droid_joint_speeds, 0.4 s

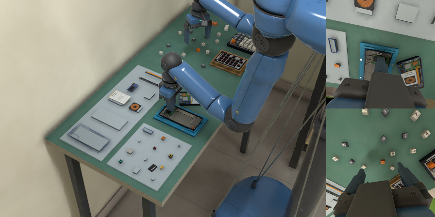R joints 2 26 78 0 -104 28, 590 -235 967, 0 0 -100, -50 -87 0, 94. L joints -8 3 103 0 -106 13, 447 162 926, 0 0 -100, 8 -100 0, 0. Torso joints 794. Base. Camera -253 1144 2128, 42 -57 -71, -80 -60 0

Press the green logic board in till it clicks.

[0.00, 0.01, -0.02, 0.00, 0.01, 0.00, 0.00, 0.00, -0.01, -0.08, 0.00, 0.08, 0.00, 1.00, 0.000, 0.000, 0.000, 0.000]
